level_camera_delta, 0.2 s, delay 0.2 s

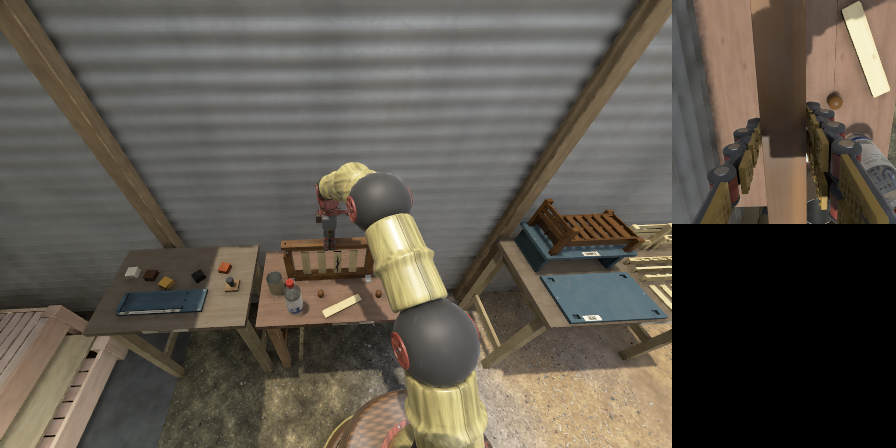R -25 833 679, -1 100 1, 6 1 -100, 36. Camera 1082, 0 73 68, 100 0 0

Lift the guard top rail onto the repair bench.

R497485557500500500490
